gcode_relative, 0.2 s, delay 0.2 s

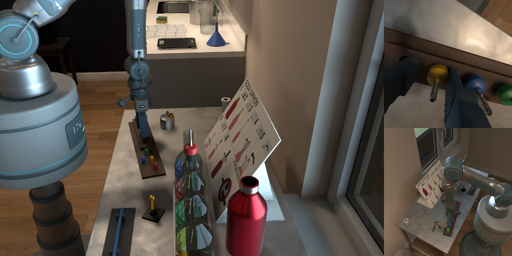R 343 172 42, -1 -1 -100, -30 95 0, 43. Base. Camera 581 -978 707, -4 87 -50, 100 3 -1

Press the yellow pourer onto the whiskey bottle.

G91 G1 X0.6 Y-0.5 Z-0.2 A0.2 B-0.3 C0.0 S0.0
